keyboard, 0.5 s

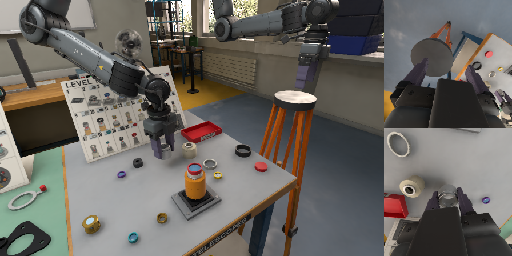R -105 364 519, 0 100 -1, -63 0 -78, 45. L 383 194 663, 0 100 0, -68 0 -74, 94. Base. Camera 1272, -2 48 88, 100 4 0

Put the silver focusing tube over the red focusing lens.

R> d20 r27 s28 q44 x6
